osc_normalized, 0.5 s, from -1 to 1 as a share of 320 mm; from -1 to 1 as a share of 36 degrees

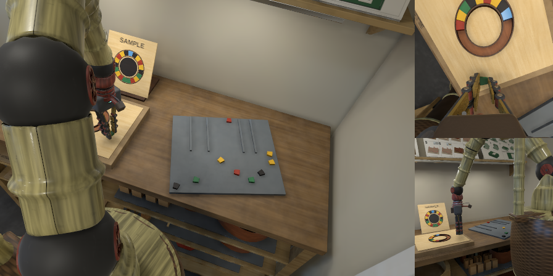R 448 384 959, -8 -1 -100, 98 -17 -8, 21. Base. Camera -10 -185 1768, 60 24 -76, 49 -86 11

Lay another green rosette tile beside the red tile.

[-0.091, 0.330, -0.015, 0.017, 0.020, 0.281, 0.74, 0.000, 0.000, 0.000]
